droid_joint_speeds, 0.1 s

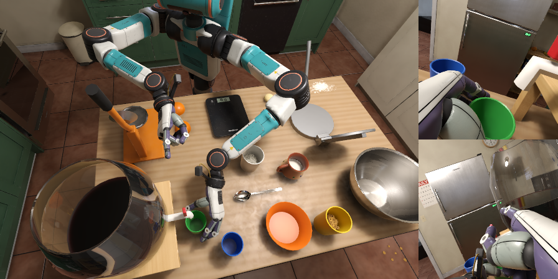R joints 105 5 -91 93 -154 34 -41, 525 314 1148, -1 92 -40, 96 13 25, 0, tips 33 78 95, 26 140 92, 5 29 74, -9 26 71, -20 29 68. L joints -51 118 36 96 27 -41 166, 684 441 975, 77 -28 -57, -35 -94 0, 77, tips 15 -2 122, 21 -93 122, 4 -93 123, -12 -94 120, -28 -94 102. Torso joints 330. Camera 769 523 1694, -44 -26 -86, -55 83 3

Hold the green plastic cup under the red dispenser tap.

[0.00, 0.00, 0.00, 0.00, 0.00, 0.00, 0.00, 1.00, 0.000, 0.000, 0.000, 0.000, 0.000, 0.000, 0.000, 0.000, 0.000, 0.000, 0.000, 0.000, 0.000, 0.000, 0.000, -0.01, 0.00, 0.00, 0.01, -0.02, -0.01, 0.02, 0.17, 0.000, 0.000, 0.000, 0.000, 0.000, 0.000, 0.000, 0.000, 0.000, 0.000, 0.000, 0.000, 0.000, 0.000, 0.000, 0.000]
